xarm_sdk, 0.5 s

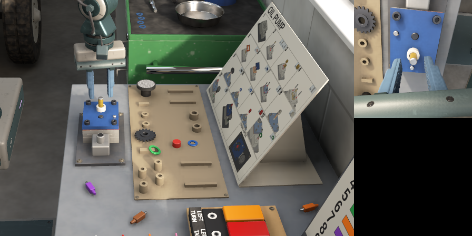R 410 -147 101, 1 -1 -100, -99 -17 -1, 33. Base. Camera 431 -1311 766, 12 84 -53, 99 -11 5
arm.set_servo_cartesian([410.0, -147.1, 100.9, -179.7, -0.5, -80.2])
arm.set_gripper_position(254)
base.move(0.0, 0.0, 0.0)

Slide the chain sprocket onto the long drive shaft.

arm.set_servo_cartesian([473.5, -173.7, 97.7, -179.9, -0.3, -55.7])
arm.set_gripper_position(501)
